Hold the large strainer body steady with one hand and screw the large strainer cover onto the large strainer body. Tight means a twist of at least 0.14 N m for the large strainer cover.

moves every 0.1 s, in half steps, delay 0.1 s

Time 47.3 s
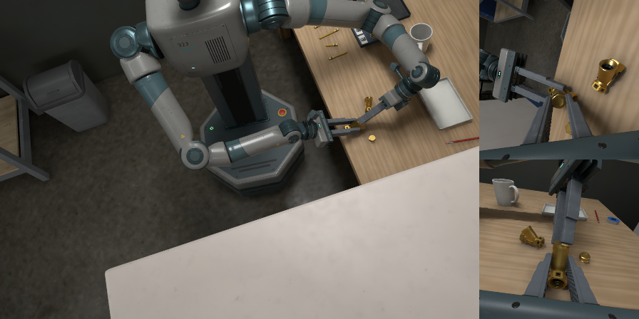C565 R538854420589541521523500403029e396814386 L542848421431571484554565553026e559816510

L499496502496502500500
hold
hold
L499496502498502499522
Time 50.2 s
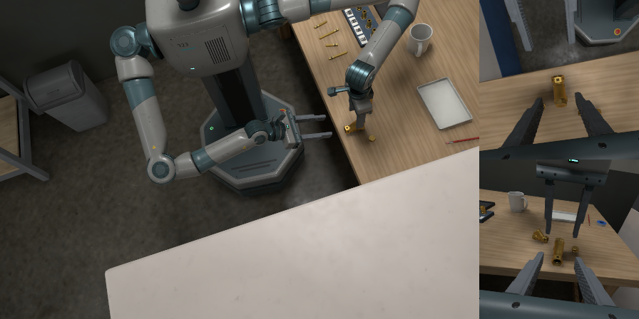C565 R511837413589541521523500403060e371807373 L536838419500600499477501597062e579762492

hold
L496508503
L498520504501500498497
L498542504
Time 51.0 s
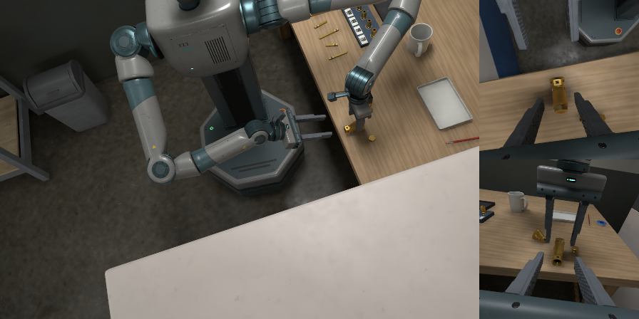C565 R512837413589541521523500403060e371807373 L536848419500600501477499597059e579755487

L498540504
L497522501
L499512502498500499460
L497504501500500500460
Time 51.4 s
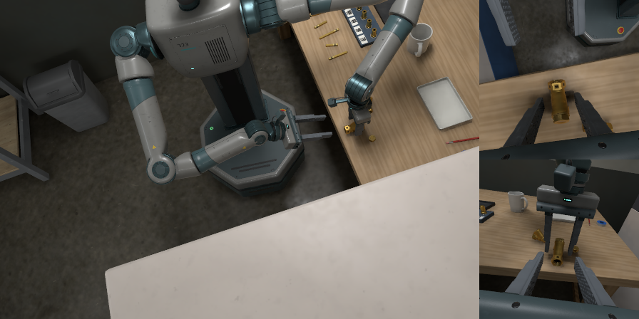C565 R512837413589541521523500403060e371807373 L536855419500600501477499597059e579753484

L497500501500500500460
L497498501500500500490
L497496501500500500490
L498490504500500500490
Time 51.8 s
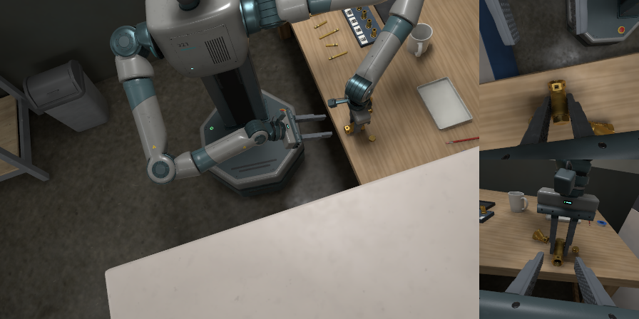C565 R512837413589541521523500403060e371807373 L536855419500600501477499597030e579752483

L499478502
L502460501500502500500
L510448498500506500500
L532446490500520500500
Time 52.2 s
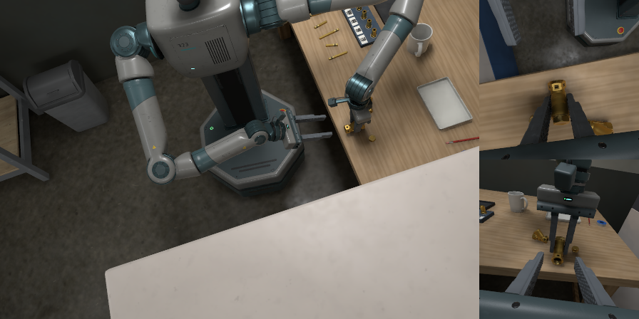C565 R512837413589541521523501403060e371807373 L537853419500600501478499597030e579754485

L558454478500536500500
L589470467501556498500
L614482458499570497500
L628490451499578497500
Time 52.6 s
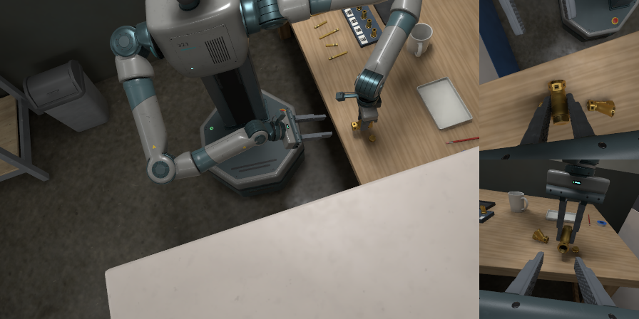C565 R512837413589541521523500403060e371807373 L547846415499600501499499600030e579760491

L634494450498580499500e502462474
L636496451498582499500e501444455
L631498451498580499500
L614508458499570497500
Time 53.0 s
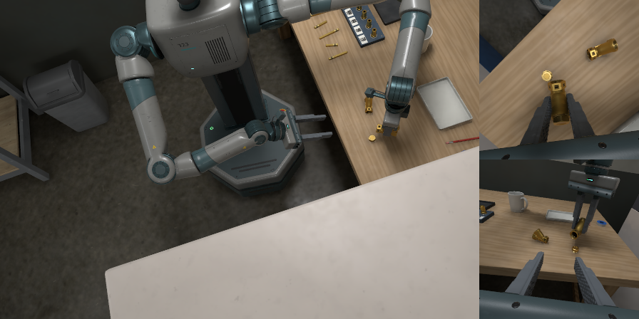C565 R512837413589541521523500403060e371807373 L566846408499600501537499593030e579756488

L591520463497556496500
L558534478497538496500
L531542489
L513538497
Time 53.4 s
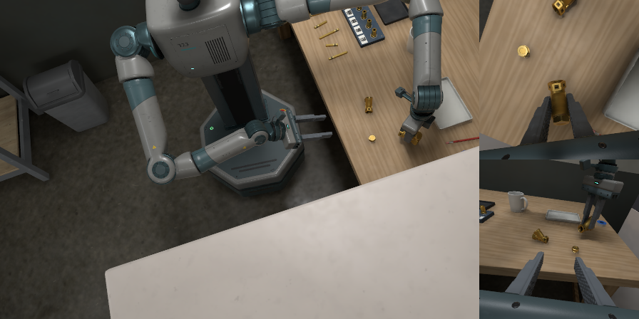C565 R512837413589541521523500403060e371807373 L583850401500600501568500574030e578747478

L502528501
L499516502
L496508503500502500528
hold
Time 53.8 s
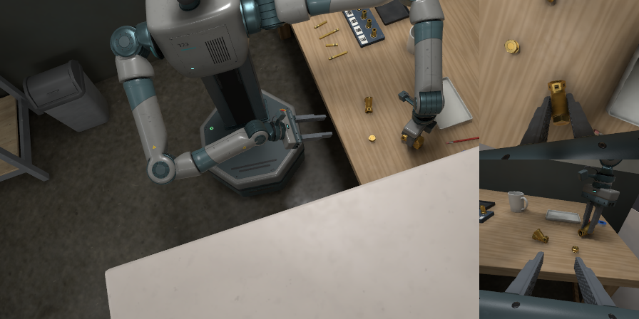C565 R512837413589541521523500403060e371807373 L584855401500600500569500572030e578747476

L496498503500500500500
hold
L498496504
L498486504
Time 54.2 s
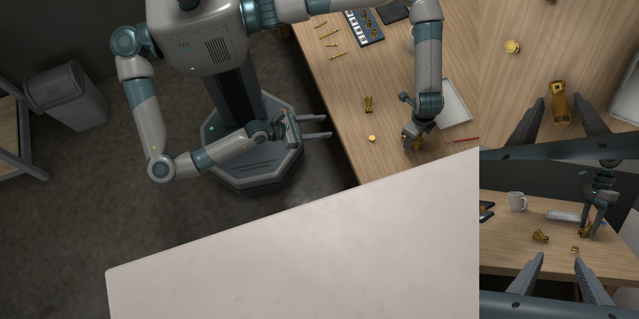C565 R512837413589541521523500403060e371807373 L584855401500600500569500572058e578747475

L498470504
L497442501
L497416501
L497392501
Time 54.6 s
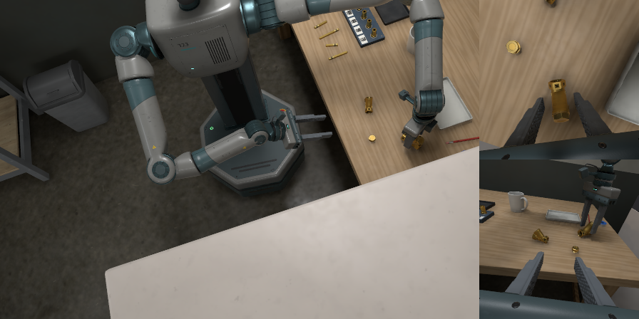C565 R512837413589541521523501403060e371807373 L584850401500600500569500572058e578747479

L498380504
L498386504
L497404505
L497436505
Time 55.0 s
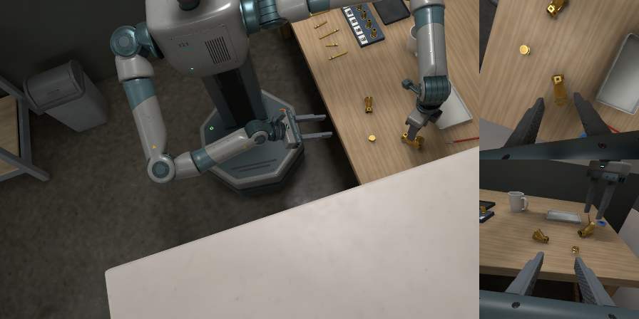C565 R512837413589541521523500403060e371807373 L584832400500600500569500572058e579747484

hold
hold
hold
L497496501
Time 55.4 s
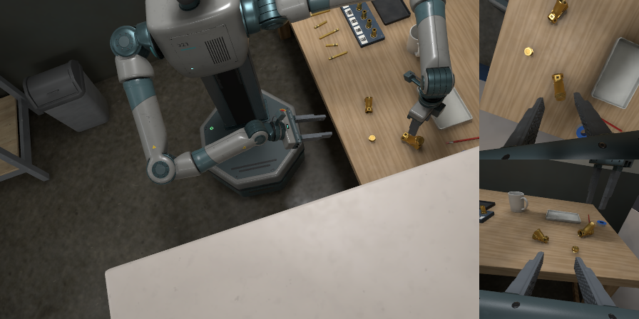C565 R512837413589541521523500403060e371807373 L584827401500600500569500572058e578747485

hold
hold
hold
hold
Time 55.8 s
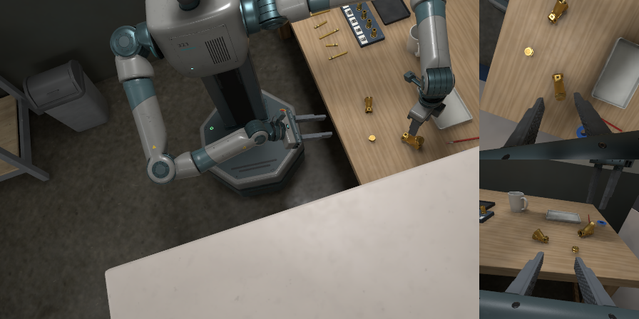C565 R512837413589541521523500403060e371807373 L584827401500600500569500572058e578746485

hold
hold
hold
hold
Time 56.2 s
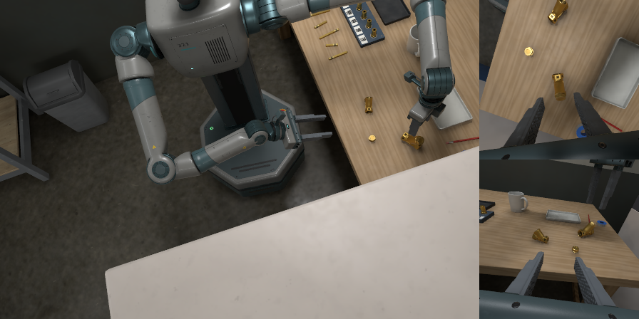C565 R512837413589541521523500403060e371807373 L584827400500600500569500572058e578746485

hold
hold
hold
hold
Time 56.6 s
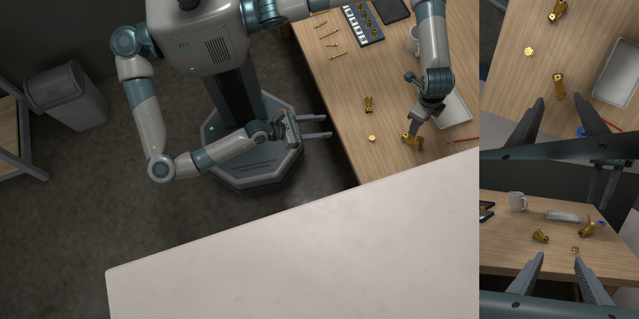C565 R512837413589541521523500403060e371807373 L584827400500600500569500572058e578746485

done
